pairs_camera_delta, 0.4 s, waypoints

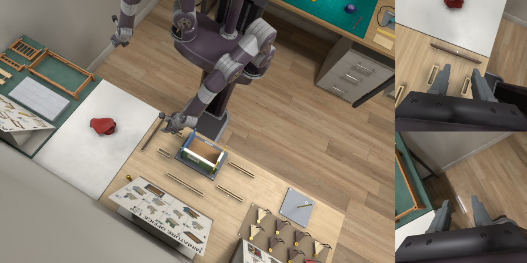R -441 -498 1362, -43 -6 90, 74 -59 32, 43. L -160 -29 1237, -55 12 83, 34 -87 35, 45. Base. Camera 1329, 9 -37 -92

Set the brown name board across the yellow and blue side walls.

R: position x=+0 y=+0 z=+0 grip=+1 | L: position x=-42 y=+13 z=+41 rotation rx=+1.9 ry=-4.5 rz=-25.3 grip=-3 | base forward=+0 left=+0 turn_left=+0.0
